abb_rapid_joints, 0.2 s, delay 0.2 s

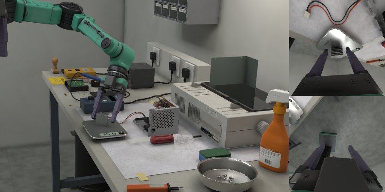R joints 120 59 -96 104 -70 106 -134, 370 -181 1106, 0 0 -100, 0 -100 0, 80. L joints 76 63 -92 94 116 -60 -71, 474 198 845, 0 -57 -82, 100 0 0, 60. Torso joints 752. Camera 1148 -1000 1327, -39 88 -28, 91 41 3
T_ROB_R: MoveAbsJ [120.4,59.4,-96.0,103.6,-69.8,105.7,-133.8], vmax, fine, tool0;
T_ROB_R: g_MoveTo 80.0;
T_ROB_L: MoveAbsJ [75.9,62.6,-92.2,93.7,116.3,-60.1,-70.9], vmax, fine, tool0;
T_ROB_L: g_MoveTo 60.2;
Set_torso [752.2];

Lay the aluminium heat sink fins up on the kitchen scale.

T_ROB_L: MoveAbsJ [75.8,62.3,-92.2,93.5,116.2,-60.1,-70.8], vmax, fine, tool0;
T_ROB_L: g_MoveTo 20.2;
